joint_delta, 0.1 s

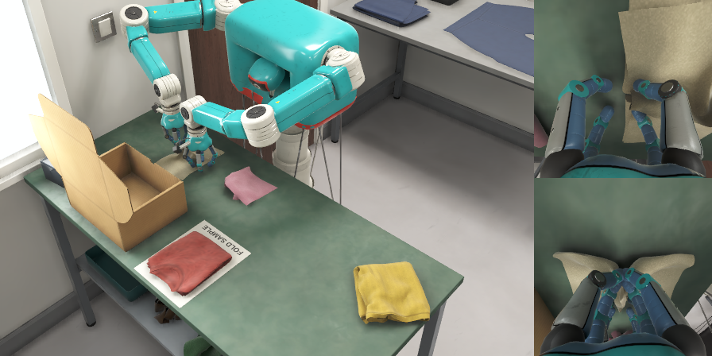R joints 87 49 -93 113 -93 65 119, 396 -137 49, -1 7 -100, -79 61 5, 0, tips 0 -4 123, 4 0 124, 0 6 122, -10 0 124. L joints 83 15 -85 88 -100 79 49, 386 -30 15, 1 2 -100, 76 -65 -1, 38, tips 0 26 123, 26 0 123, 0 -26 123, -26 0 123. Torso joints 417. Base. Camera 1237 1293 1257, -50 -58 -64, -74 67 -3

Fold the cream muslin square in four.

R500500500499500500499500t500531472i459500451m500463460r543500455 L497497497496497497499500t500500500i500500500m500500500r500500500 B500500500
